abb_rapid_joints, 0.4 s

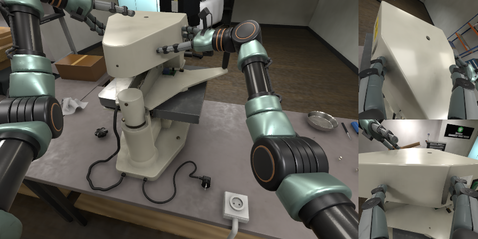R joints 74 -20 45 55 -65 32, 732 173 513, 34 92 -17, 94 -33 12, 126, tips 0 -75 146, 12 74 147, -12 73 147. L joints 77 30 65 56 -97 93, 716 365 560, 70 -48 -52, -25 -85 46, 126, tips 0 75 146, 12 -74 147, -12 -74 146. Torso joints 734. Camera 140 21 703, 73 17 -66, 22 -97 0
T_ROB_R: MoveAbsJ [73.9,-20.0,44.8,54.7,-64.6,32.1], vmax, fine, tool0;
T_ROB_R: g_MoveTo 126.1;
T_ROB_R: Set_thumb [0.0,-75.2,145.6];
T_ROB_R: Set_index [11.5,73.7,146.8];
T_ROB_R: Set_middle [-11.5,73.4,146.9];
T_ROB_L: MoveAbsJ [77.0,29.8,65.3,55.6,-96.9,93.0], vmax, fine, tool0;
T_ROB_L: g_MoveTo 126.1;
T_ROB_L: Set_thumb [0.0,75.0,145.6];
T_ROB_L: Set_index [11.5,-74.1,147.2];
T_ROB_L: Set_middle [-11.5,-74.3,146.5];
Set_torso [733.9];

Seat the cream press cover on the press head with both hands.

T_ROB_R: MoveAbsJ [69.7,-22.0,48.3,53.4,-66.1,30.4], vmax, fine, tool0;
T_ROB_R: g_MoveTo 117.1;
T_ROB_R: Set_thumb [0.0,-69.8,147.2];
T_ROB_R: Set_index [11.5,52.2,152.6];
T_ROB_R: Set_middle [-11.5,55.2,152.2];
T_ROB_L: MoveAbsJ [71.7,31.1,67.8,62.6,-94.4,92.8], vmax, fine, tool0;
T_ROB_L: g_MoveTo 116.9;
T_ROB_L: Set_thumb [0.0,75.1,145.6];
T_ROB_L: Set_index [11.5,-51.3,153.6];
T_ROB_L: Set_middle [-11.5,-28.9,153.2];
